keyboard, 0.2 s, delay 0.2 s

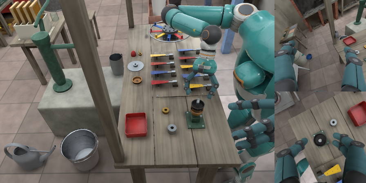R 201 650 614, -17 90 -40, -91 2 42, 67, tips 0 -43 145, 12 42 147, -12 41 147. L 185 389 279, -90 42 9, 27 39 88, 126, tips 0 75 145, 12 -74 147, -12 -74 147. Camera 1657, -6 71 70, 100 9 0

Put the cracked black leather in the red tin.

-
